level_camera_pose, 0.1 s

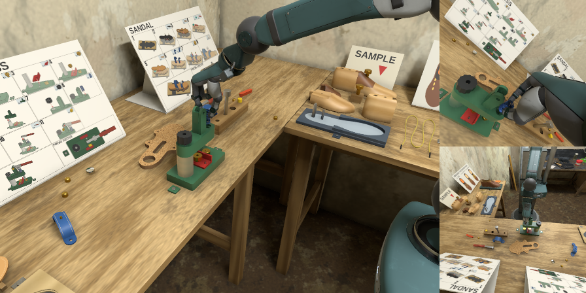R -23 401 768, 0 100 0, -80 0 60, 7, tips 16 31 123, 16 61 124, 7 45 62. Base. Camera 554, 2 55 83, 100 -3 0
R494600442500600500420500560007t500500500i500500500m500500500 B500500500

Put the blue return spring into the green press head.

R494600442496600500422497563000t501515495i502486495
